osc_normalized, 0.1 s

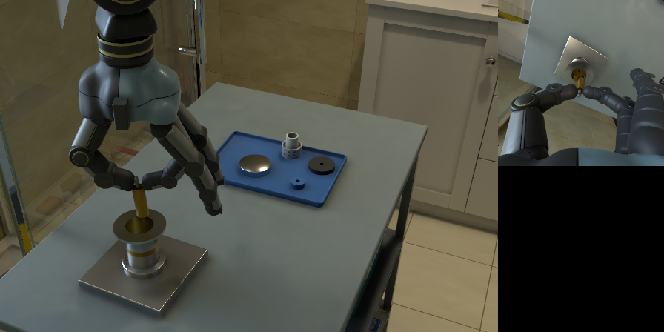R 744 265 999, 2 1 -100, -85 -53 -2, 8, tips 0 -18 158, 30 95 176, 0 13 160, -30 95 176. Camera 290 726 1462, 44 -70 -57, -85 -53 0

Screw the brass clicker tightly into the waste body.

[0.018, 0.002, -0.006, 0.000, 0.000, 0.000, 1.00, 0.000, 0.000, 0.000, 0.000, 0.000, 0.000, 0.000, 0.000, 0.000, 0.000, 0.000, 0.000]
